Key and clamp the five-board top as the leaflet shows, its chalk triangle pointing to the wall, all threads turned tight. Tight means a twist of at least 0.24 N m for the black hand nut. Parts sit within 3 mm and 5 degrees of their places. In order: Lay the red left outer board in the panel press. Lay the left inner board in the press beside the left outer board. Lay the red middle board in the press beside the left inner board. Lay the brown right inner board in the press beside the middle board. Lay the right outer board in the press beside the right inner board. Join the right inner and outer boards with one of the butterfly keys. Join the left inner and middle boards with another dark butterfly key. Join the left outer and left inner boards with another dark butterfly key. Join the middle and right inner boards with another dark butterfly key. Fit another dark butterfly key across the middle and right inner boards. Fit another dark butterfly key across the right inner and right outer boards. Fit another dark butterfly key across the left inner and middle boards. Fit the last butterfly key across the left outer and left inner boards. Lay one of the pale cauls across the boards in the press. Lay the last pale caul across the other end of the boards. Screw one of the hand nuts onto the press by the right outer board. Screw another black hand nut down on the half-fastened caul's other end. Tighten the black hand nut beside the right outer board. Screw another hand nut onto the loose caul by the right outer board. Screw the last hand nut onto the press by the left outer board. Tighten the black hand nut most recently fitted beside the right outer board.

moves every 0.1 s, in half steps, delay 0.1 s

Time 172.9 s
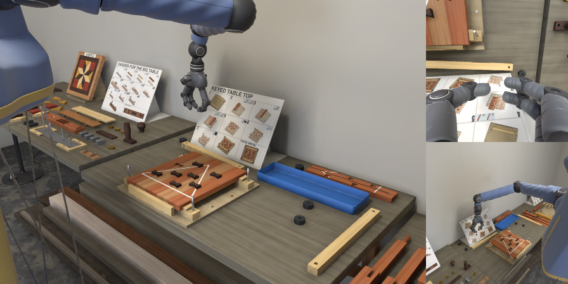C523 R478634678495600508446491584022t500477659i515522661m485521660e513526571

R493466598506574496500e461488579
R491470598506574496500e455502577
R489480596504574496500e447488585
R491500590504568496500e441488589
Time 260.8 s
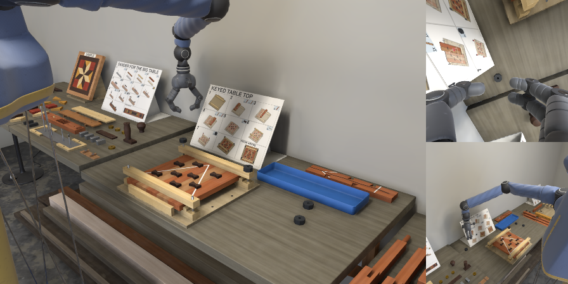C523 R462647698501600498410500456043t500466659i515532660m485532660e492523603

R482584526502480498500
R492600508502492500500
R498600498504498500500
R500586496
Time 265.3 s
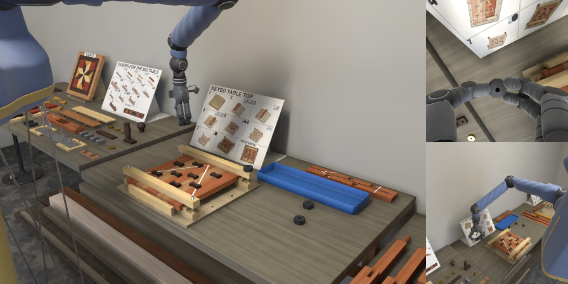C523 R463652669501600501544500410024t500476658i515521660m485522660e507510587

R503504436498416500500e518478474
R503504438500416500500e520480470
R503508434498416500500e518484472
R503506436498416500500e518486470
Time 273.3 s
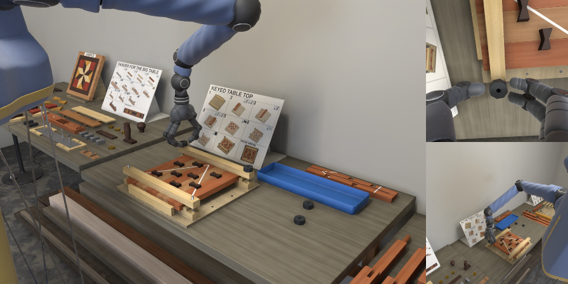C523 R466663639501600500433501426043t500466658i515532660m485532660e518525562

R496496502500410500500
R496498500500412500500
R498496500500412500500e498484510
R498496500500410498500
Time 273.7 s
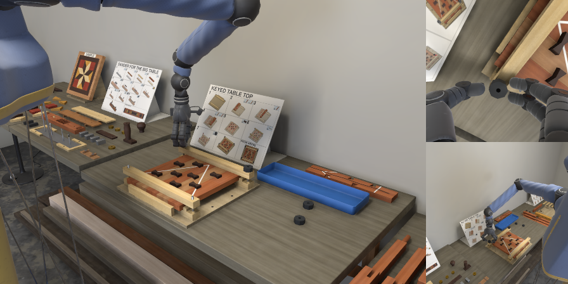C523 R466663640501600500497500400043t500467658i515532660m485532660e517521564

R496496500500412498500
R496498498500412500500e496482514
R496498498500412500500
R496496500500412500500
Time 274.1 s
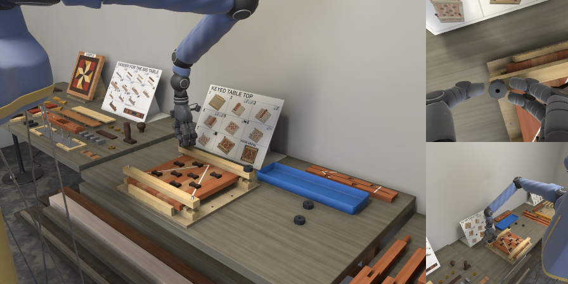C523 R466663640501600500561499421043t500467658i515532660m485532660e517517567

R496496498500412500500
R496496498500412500500e498480510
R496496498500410500500t500507500i500494500m500494500
R496496498500410500500t500513500i500488500m500488500
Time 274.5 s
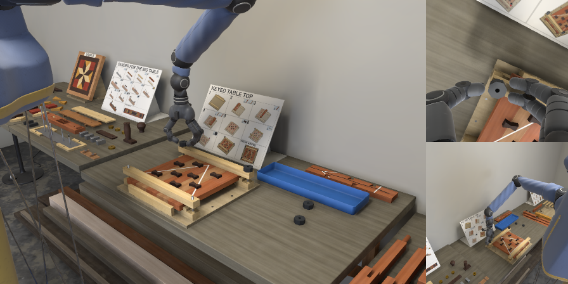C523 R465663640501600501598499478041t500468658i515531660m485531660e516512570

R498496498500424500500t500505500i500496500m500496500
R498498498500458500500t500504498i500498498m500498498
Rt500508494i500495496m500495496
Rt500516491i500489494m500488494
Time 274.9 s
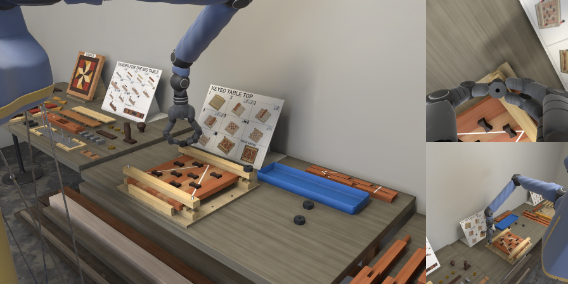C523 R465663640500600501599500514027t500475657i515524658m485525659e515510571

hold
R500496500500512500500t500517492i500489496m500485494e500500500
R498496500500548500500
R498498500500578500500i500488495
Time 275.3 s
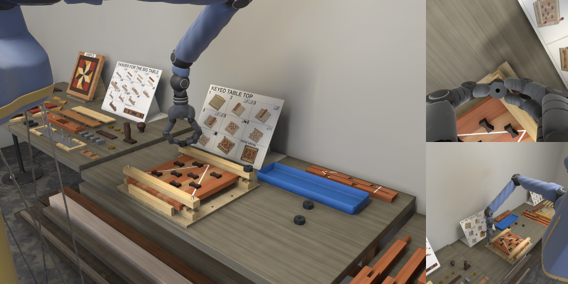C523 R465663640501600500600499498024t500477657i515522658m485525659e515511571

R500498500500588500500i500487495m500484494e504522488
R500498498500590502500
R500500498500590502500
R498500498500592500500
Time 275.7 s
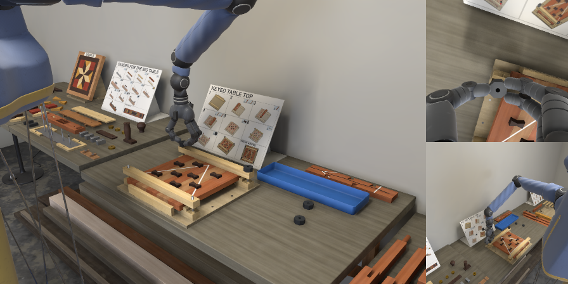C523 R465663640501600500576499435024t500477658i515522658m485524660e516516568

R498500498500590500500e502520490
R498500498502590500500
R498500498502590500500
R498500498502590500500
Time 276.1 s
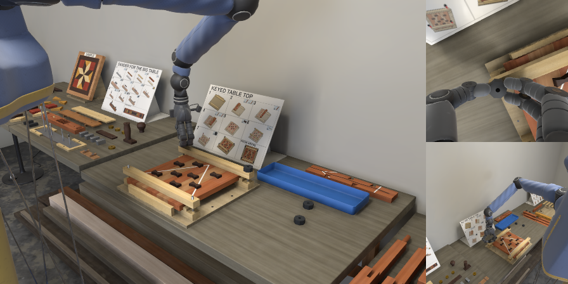C523 R466663640501600500516500401024t500477658i515522659m485524660e517520565

R498500498502590500500e502518488
R498500498502588500500
R498500498502590500500
R498500496502590500500i500487493
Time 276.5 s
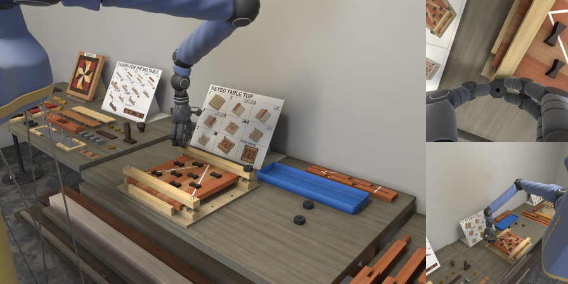C523 R466663640501600499449500414024t500477658i515522659m485524660e517524562

R496500496500588500500e500518492
R496500498500590500500
R496500498502592498500
R496500496500590498500e500518492
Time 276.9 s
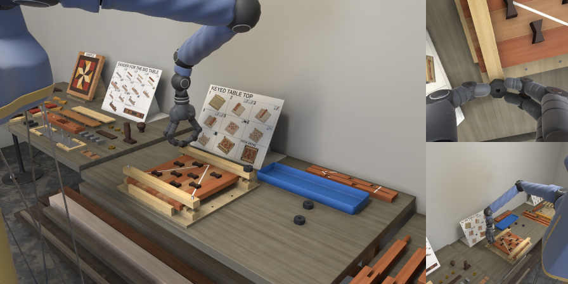C523 R466663639501600499406500467024t500477658i515522658m485524660e518528560

R496500498500590498500
R496500498500590498500
R496500498500590498500e498520492
R496500498500590498500
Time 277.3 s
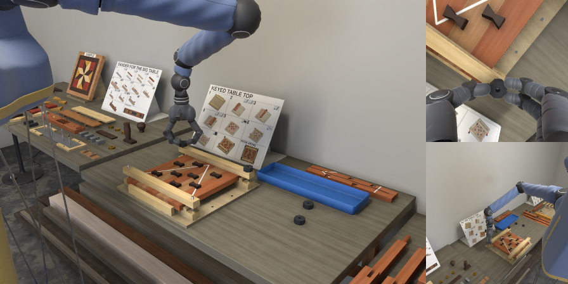C523 R466663639501600499406501535024t500477658i515522658m485524660e518531558

R496500498500590498500e500514492
R496500498500590500500
R494500498500590500500
R494500498498590498500e496518498
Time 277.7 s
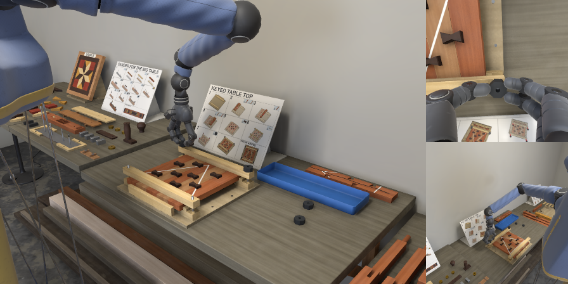C523 R465663639500600500451500587024t500477658i515522658m485524660e518535555

R494500498498590498500t500516492i500486492
R494500500500590500500e498512496
R496500498500590500500
R496500498498588500500t500511495i500491495m500490496
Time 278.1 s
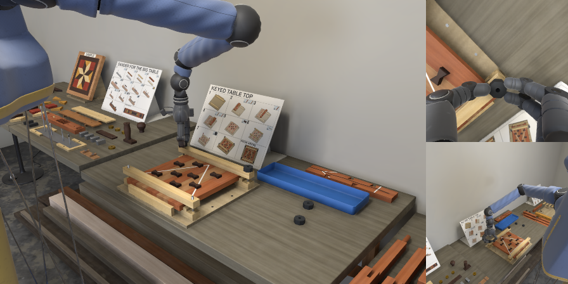C523 R465663639500600500518500598024t500477658i515522658m485524660e517537554

R496500500498590500500t500503499i500498499m500497499
R496500500500578500500t500499500i500501500m500501500
R496500498500544500500t500498500i500503500m500503500e498508498
Rt500496500i500504500m500504500
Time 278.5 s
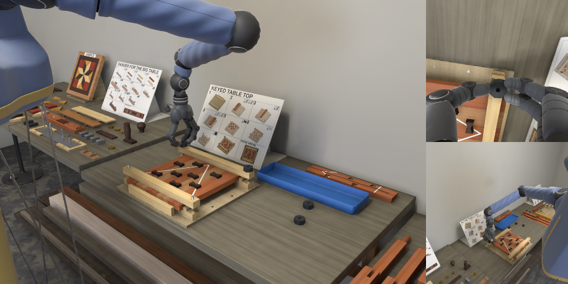C523 R465663639500600500566500575027t500475658i515523658m485526660e517540553

Rt500494500i500506500m500505500
Rt500492500i500508501m500506500
Rt500495500i500506501m500503500
hold
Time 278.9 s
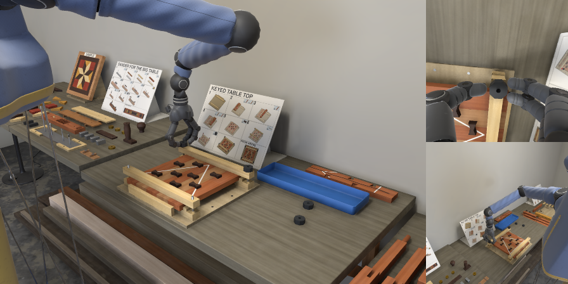C523 R465664639500600500566500575041t500468658i515530659m485532660e517540554

Rt500499501i500501501
R498498500500486500500
R500496498500450500500
R500496498500422500500e504486502
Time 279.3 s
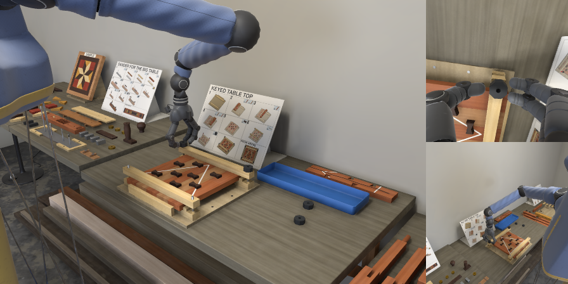C523 R465664639500600500552500585042t500467659i515531660m485532660e517540554

R500496498500412500500
R498496498500410500500
R498496498500410500500e502486506
R500498496500412500500
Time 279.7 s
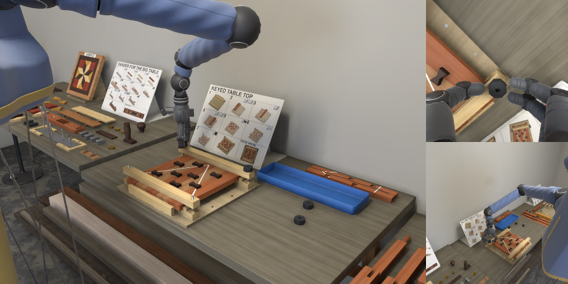C523 R465663639500600499486501599042t500467659i515531660m485532660e517536555

R500496498500410498500
R500496500500412498500e500486510
R498498500500412500500
R500498500500410500500
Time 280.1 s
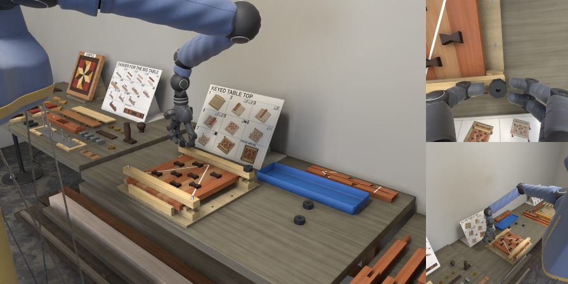C523 R466664639501600500426501567042t500467659i515531660m485532660e518533557

R500496498500410500500e502480508
R500496498500410500500
R498496500500412500500
R498498500500412498500
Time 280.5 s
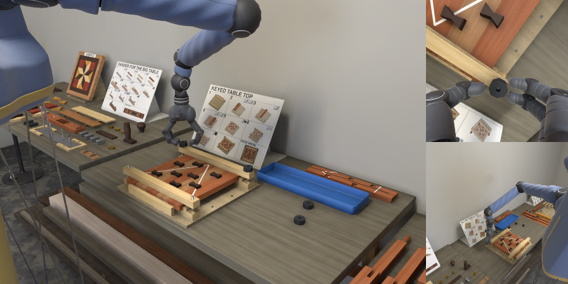C523 R466664639501600500400501504042t500467659i515531660m485532660e518530559

R500496502500412498500
R498496500500412500500e498484512
R498496500500410500500
R498496502500410500500
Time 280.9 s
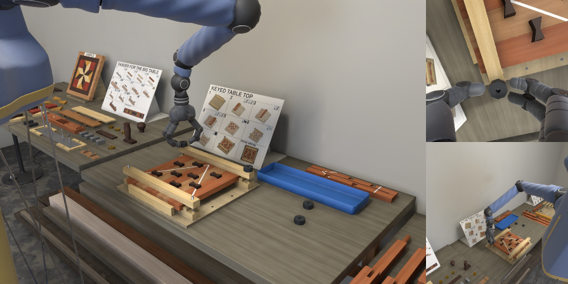C523 R466663640501600500421501439042t500467659i515531660m485532660e518526561

R496498500500412500500e498484512
R496496500500412500500
R496494500500412498500
R496496500500412498500
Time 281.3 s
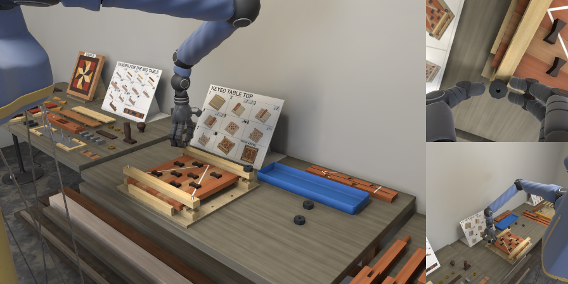C523 R466663640502600500478501402042t500467659i515531660m485532660e517522564

R496498500500412500500e498484510
R498498500500410500500
R498496500500412500500
R496496498500412500500
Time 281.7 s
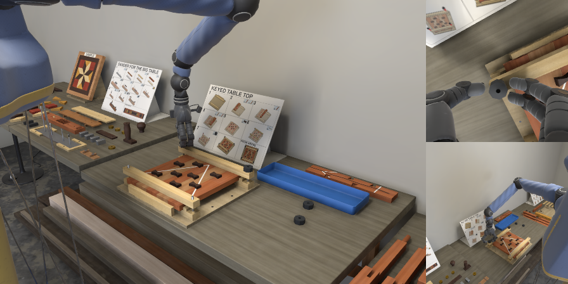C523 R466664640501600501546500411042t500467659i515531660m485532660e517518566

R496496498500412500500e496482514
R496496498500410500500
R496496498500410500500
R496496498500412498500t500508500i500493500m500493500e494482516
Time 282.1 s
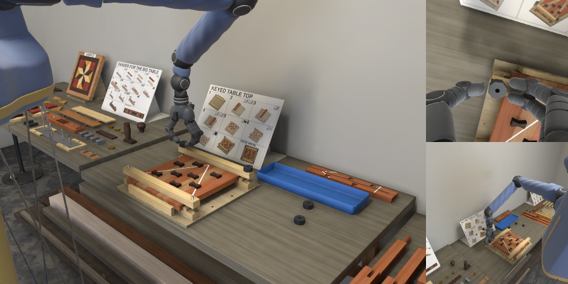C523 R465663640501600501592500461042t500467659i515531660m485532660e516514568

R496498498500412498500t500507500i500495500m500495500
R498496498500426500500t500507497i500495498m500495498
R498496498500460500500t500502500i500496500m500496500
R498496498500490500500t500497500i500495500m500495500
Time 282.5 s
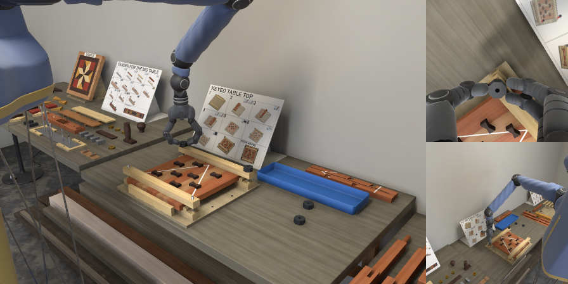C523 R465664640501600501599499512029t500474658i515526659m485526659e515511571

hold
Ri500496500m500502500
R498498500500516500500t500505498i500498499m500497499
R496498500500550500500t500512496i500494497m500492497e500510498
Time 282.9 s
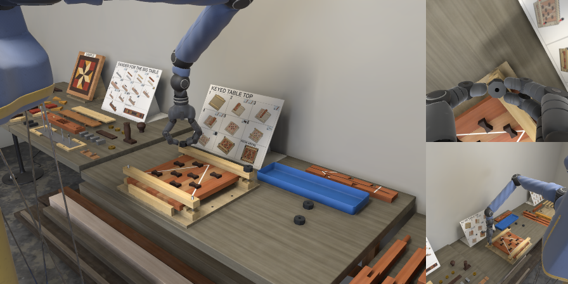C523 R465664640500600501600500507029t500471658i515521660m485524660e516511571

R496498498500578500500t500517492i500490494m500487494
R496498500500590500500t500517491i500487493m500486493
R498498498500590500500t500517491i500485493m500483492
R498498498500588500500e504524486
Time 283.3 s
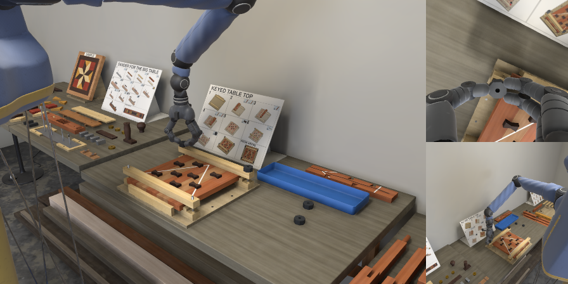C523 R465664640501600500584499446024t500476657i515521659m485523660e516515568

R498498498502590500500
R498498500502590500500e504520486
R498498498500590500500
R498498498500590500500
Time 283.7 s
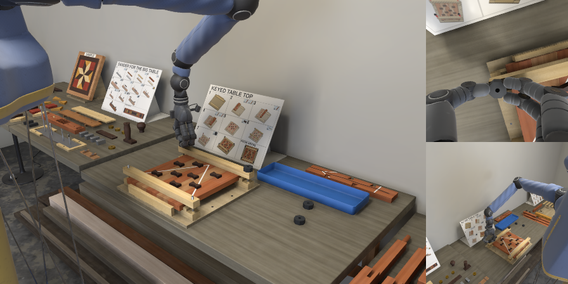C523 R466664640502600500529499404024t500476658i515521659m485523660e517519566

R498498498502588500500e504520484
R498498498502588500500
R498500498502590500500
R498500498502590500500e502518488
